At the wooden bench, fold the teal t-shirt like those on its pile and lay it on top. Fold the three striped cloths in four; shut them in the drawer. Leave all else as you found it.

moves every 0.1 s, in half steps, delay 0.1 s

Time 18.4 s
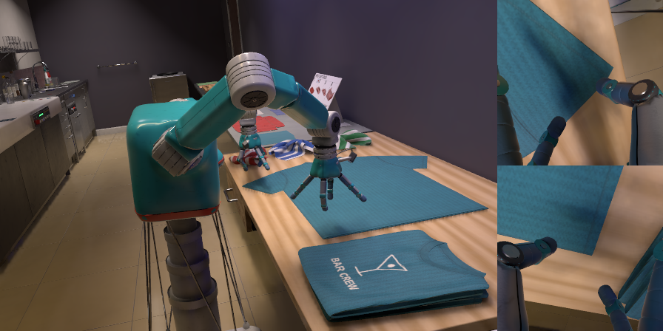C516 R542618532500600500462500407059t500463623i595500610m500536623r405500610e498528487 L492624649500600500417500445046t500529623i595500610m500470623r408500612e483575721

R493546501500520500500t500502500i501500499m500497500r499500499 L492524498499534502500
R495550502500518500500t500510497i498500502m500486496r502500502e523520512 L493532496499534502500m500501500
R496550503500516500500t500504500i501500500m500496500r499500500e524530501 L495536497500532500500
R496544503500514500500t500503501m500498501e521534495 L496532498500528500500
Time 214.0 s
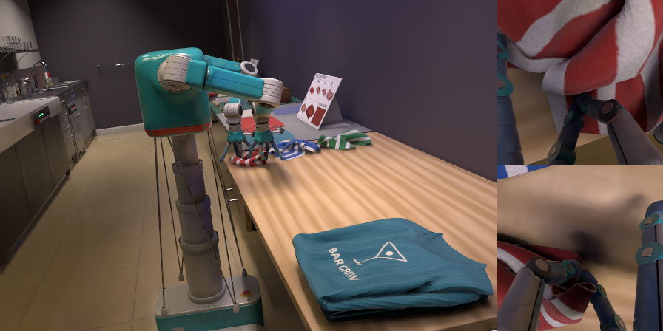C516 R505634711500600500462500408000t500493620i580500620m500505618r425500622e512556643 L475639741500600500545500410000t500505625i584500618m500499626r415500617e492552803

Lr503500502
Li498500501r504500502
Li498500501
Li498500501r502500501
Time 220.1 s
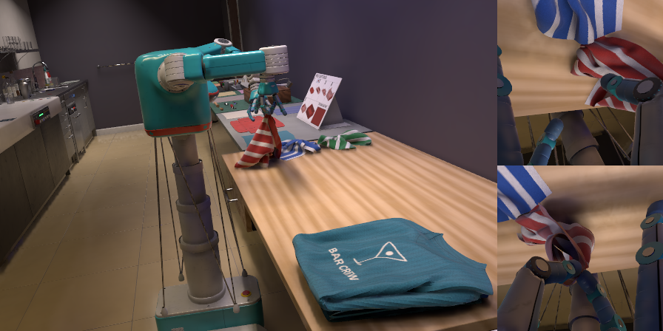C516 R514582701500600500429500430000t500492620i581500620m500505618r425500622e518528628 L506599757503589455595483472057t500535624i593500611m500465623r404500609e465521834

R516434486500518500500 L524488501476480508500m500497500
R518432487500518500500 L521490500477482508500t500502500m500497500
R518432487500520500500 L519490499477482508500
R518434487500518500500 L518490496477482508500t500502500m500498500
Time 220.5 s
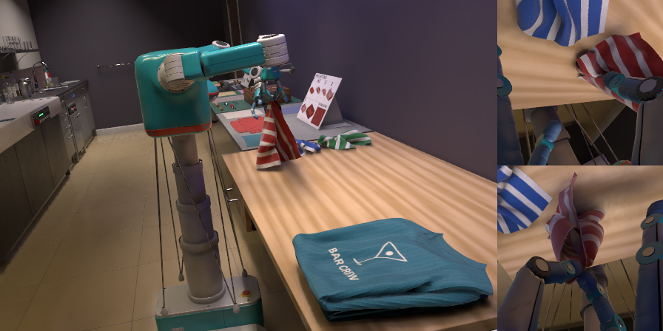C516 R518569699500600501421500439000t500492620i581500620m500505618r425500622e518520625 L510597757504582442598486487062t500538623i593500611m500462623r404500609e462524836

R518434487498518499500 L516492495477482508500
R518434487497518501500 L514494491477482508500t500502500m500498500
R521432486500518500500 L510494489477482508500
R521434486500518500500 L509494487480484508500t500502500m500498500
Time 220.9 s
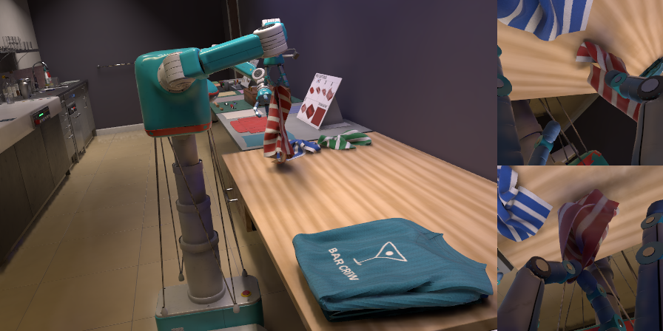C516 R522553696500600500412500452000t500492620i581500620m500505618r425500622e517512624 L515596756509569429600492504067t500540623i593500611m500460623r404500609e460528837

R518440487500516500500 L507496486481486506500
R516446491500514500500 L505498487483486507500
R513458493500512500500 L501498489486488506500
R507472495500508500500 L500496491492492503500
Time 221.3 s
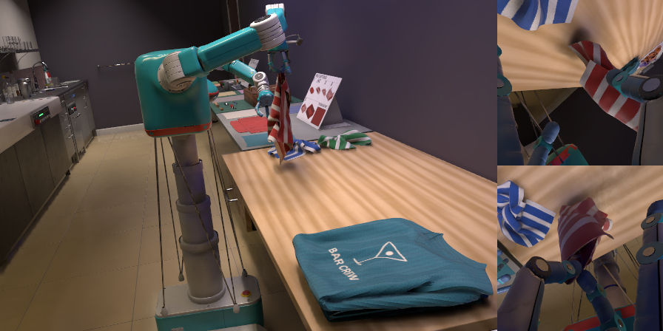C516 R527541693500600500407500463000t500492620i581500620m500504618r425500622e515505623 L516595753513560421599499516069t500541623i593500611m500459623r404500609e458533838

R504484497 L498498495496498500500
hold
L498498499500500500500
hold
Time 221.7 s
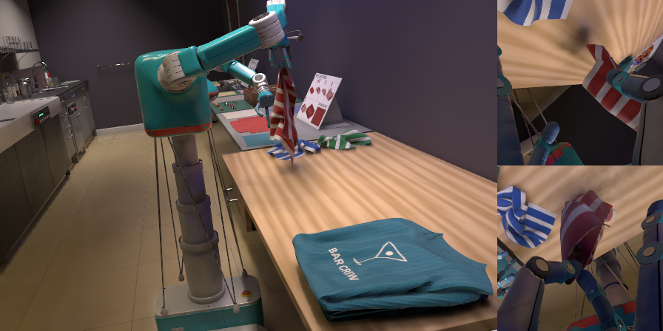C516 R528539693500600500406500465000t500492620i581500620m500504618r425500622e515503623 L517595752515557419598500518069t500541623i593500611m500459623r404500609e458535838

R496498498
hold
hold
hold
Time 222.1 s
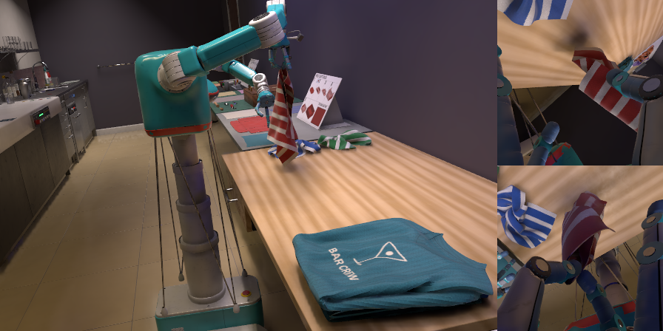C516 R527539693500600500406500465000t500492620i581500620m500504618r425500622e515503623 L517595752515558420598500518069t500541623i593500611m500459623r404500609e458534838

hold
hold
hold
hold
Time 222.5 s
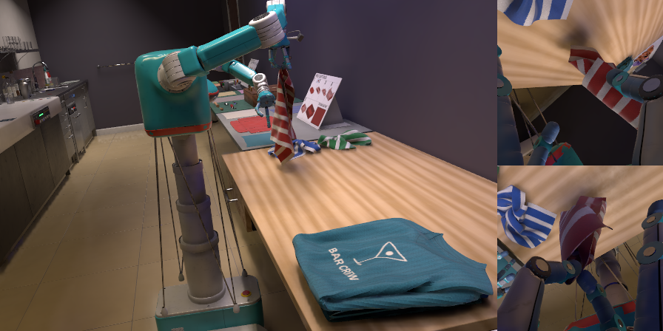C516 R527539693500600500406500465000t500492620i582500620m500504618r425500622e515503623 L517595752515558420598500518069t500541623i593500611m500459623r404500609e458534838

hold
hold
hold
hold
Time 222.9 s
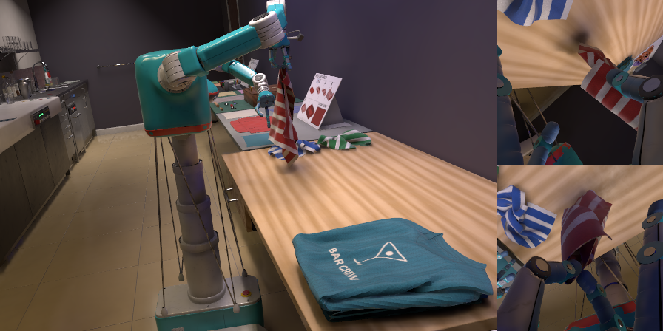C516 R527539693500600500406500465000t500492620i582500620m500504618r425500622e515503623 L517595752515558420598500518069t500541623i593500611m500459623r404500609e458534838

hold
hold
hold
hold
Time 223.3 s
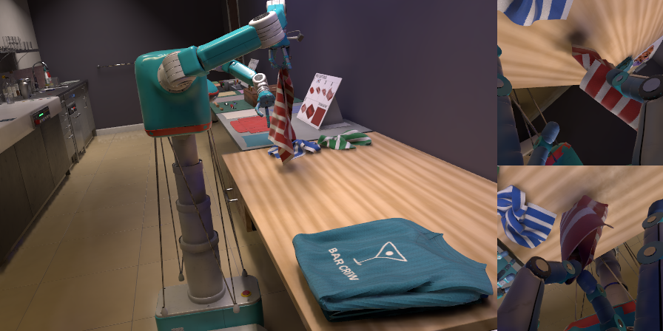C516 R527539693500600500406500465000t500492620i582500620m500504618r425500622e515503623 L517595752515558420598500518069t500541623i593500611m500459623r404500609e458534838

hold
hold
hold
hold
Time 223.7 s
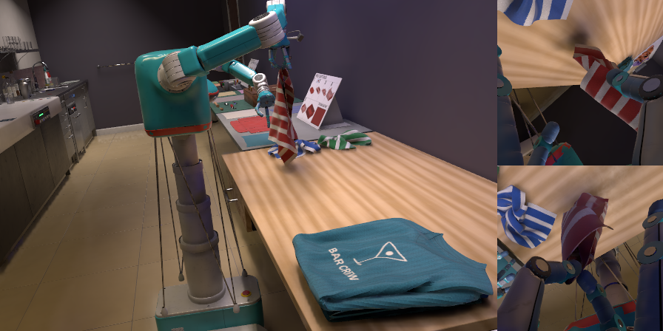C516 R527539693500600500406500465000t500492620i582500619m500504618r425500622e515503623 L517595752515558420598500518069t500541623i593500611m500459623r404500609e458534838

hold
hold
hold
hold
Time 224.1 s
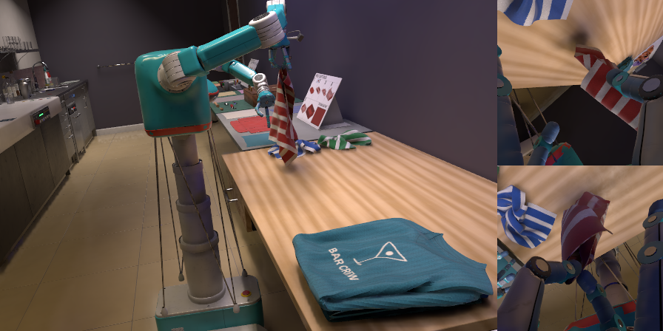C516 R527539693500600500406500465000t500492620i582500619m500504618r425500622e515503623 L517595752515558420598500518069t500541623i593500611m500459623r404500609e458534838

hold
hold
hold
hold
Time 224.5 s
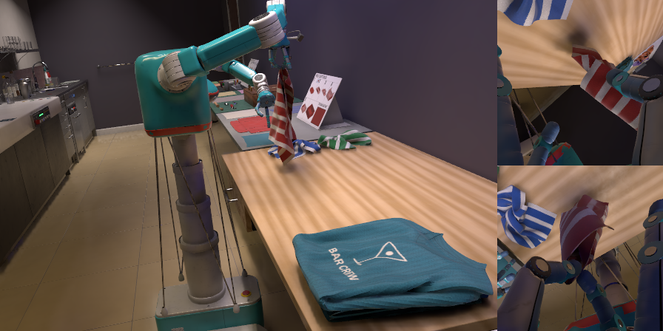C516 R527539693500600500406500465000t500492620i582500619m500504618r425500622e515503623 L517595752515558420598500518069t500541623i593500611m500459623r404500609e458534838

hold
hold
hold
hold
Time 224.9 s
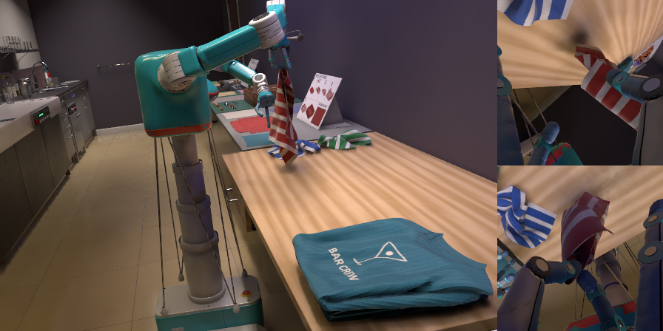C516 R527539693500600500406500465000t500492620i583500619m500504618r425500622e515503623 L517595752515558420598500518069t500541623i593500611m500459623r404500609e458534838

hold
hold
hold
hold
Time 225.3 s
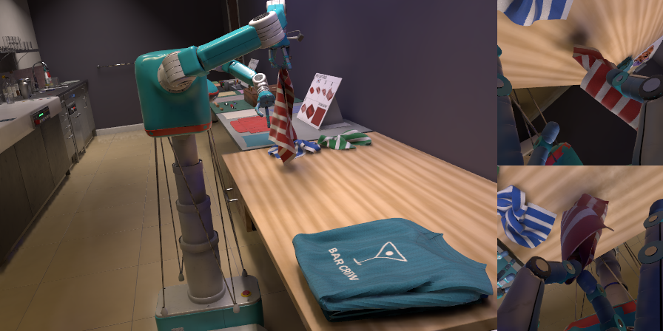C516 R527539693500600500406500465000t500492620i583500619m500504618r425500622e515503623 L517595752515558420598500518069t500541623i593500611m500459623r404500609e458534838

hold
hold
hold
hold
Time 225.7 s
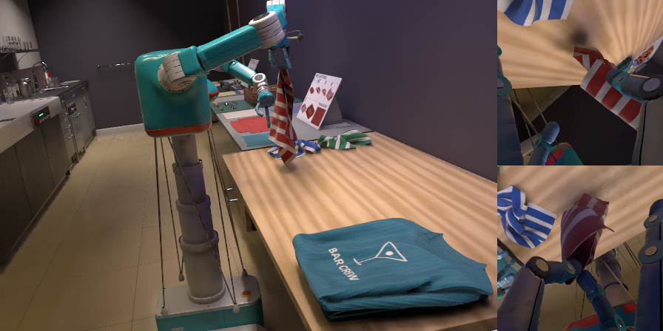C516 R527539693500600500406500465000t500492620i583500619m500504618r425500622e515503623 L517595752515558420598500518069t500541623i593500611m500459623r404500609e458534838

hold
hold
hold
hold
R501496503500494500500 L498498499498500499500
